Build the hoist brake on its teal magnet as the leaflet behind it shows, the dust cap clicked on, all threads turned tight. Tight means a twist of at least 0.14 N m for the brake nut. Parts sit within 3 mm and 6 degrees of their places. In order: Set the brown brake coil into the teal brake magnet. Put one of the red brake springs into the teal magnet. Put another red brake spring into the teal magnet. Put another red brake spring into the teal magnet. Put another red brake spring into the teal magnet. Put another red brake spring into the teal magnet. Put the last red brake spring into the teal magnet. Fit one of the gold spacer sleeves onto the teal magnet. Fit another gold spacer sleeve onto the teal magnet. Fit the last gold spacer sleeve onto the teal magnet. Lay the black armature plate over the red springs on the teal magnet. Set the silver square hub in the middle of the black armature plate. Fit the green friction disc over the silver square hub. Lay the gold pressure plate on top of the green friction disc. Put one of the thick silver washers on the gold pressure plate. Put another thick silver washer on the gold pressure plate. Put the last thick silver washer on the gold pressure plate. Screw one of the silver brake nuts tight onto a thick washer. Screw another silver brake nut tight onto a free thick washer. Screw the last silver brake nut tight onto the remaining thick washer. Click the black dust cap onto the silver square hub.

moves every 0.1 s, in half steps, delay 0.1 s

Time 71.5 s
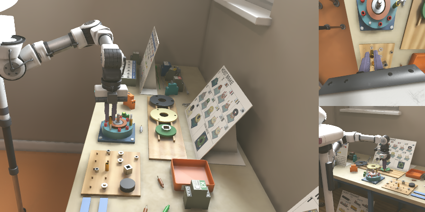C527 R465637484500600499596500526012e428579571

R488500610502502501500
R488500610
R490502606
R491506605
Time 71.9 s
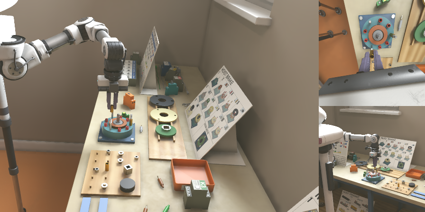C527 R463637504500600499597500525012e419580584

R491516583500502500500
R494526550
R498526521
R501514507502500501500
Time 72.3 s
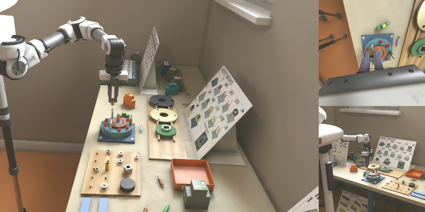C527 R461641521501600499597500525012e408585596

hold
hold
R501502498
R501506498
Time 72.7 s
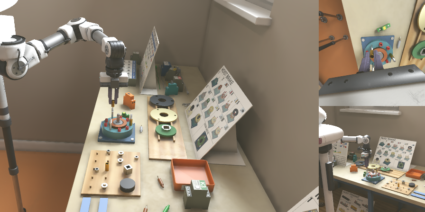C527 R461642522500600500597500525012e408585595

R501510498
R500514500
R500524500
R500536500
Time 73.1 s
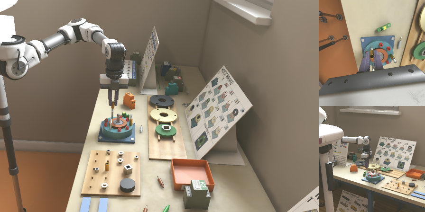C527 R461645522500600500597500525012e409586596

R500542500
R500542500
R500540500
R500538500
